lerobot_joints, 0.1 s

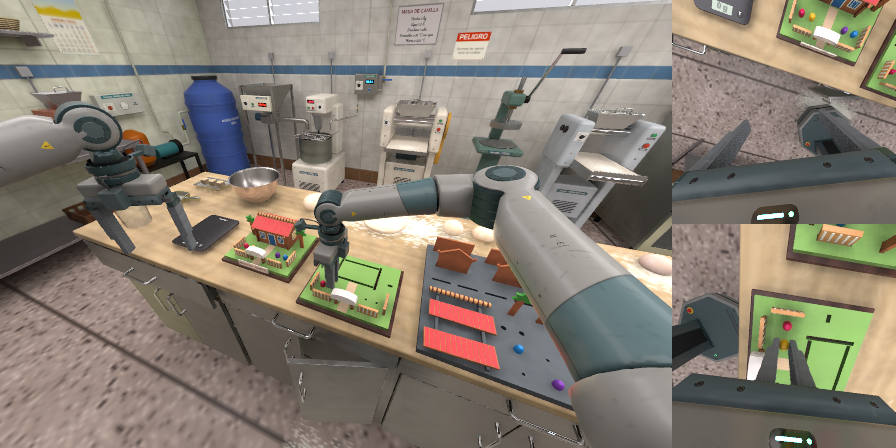R joints 95 19 -104 96 -87 77 13, 599 -38 59, 0 0 -100, 89 -45 0, 17. L joints 105 57 -88 102 -79 102 -133, 575 366 252, 0 0 -100, 0 -100 0, 128. Torso joints 751. Base. Camera 144 -6 593, 81 -7 -58, -9 -100 0
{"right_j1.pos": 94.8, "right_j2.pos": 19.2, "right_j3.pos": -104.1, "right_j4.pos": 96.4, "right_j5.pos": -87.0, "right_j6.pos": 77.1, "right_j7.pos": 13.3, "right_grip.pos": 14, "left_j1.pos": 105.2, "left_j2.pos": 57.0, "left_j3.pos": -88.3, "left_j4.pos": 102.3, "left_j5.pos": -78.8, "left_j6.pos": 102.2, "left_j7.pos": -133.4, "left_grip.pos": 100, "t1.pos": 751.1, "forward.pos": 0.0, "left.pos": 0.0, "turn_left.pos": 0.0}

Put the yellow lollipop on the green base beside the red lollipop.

{"right_j1.pos": 94.8, "right_j2.pos": 19.2, "right_j3.pos": -104.1, "right_j4.pos": 96.2, "right_j5.pos": -87.0, "right_j6.pos": 77.1, "right_j7.pos": 13.1, "right_grip.pos": 9, "left_j1.pos": 105.2, "left_j2.pos": 57.0, "left_j3.pos": -88.3, "left_j4.pos": 102.3, "left_j5.pos": -78.8, "left_j6.pos": 102.2, "left_j7.pos": -133.4, "left_grip.pos": 100, "t1.pos": 751.1, "forward.pos": -0.1, "left.pos": 0.0, "turn_left.pos": 0.0}
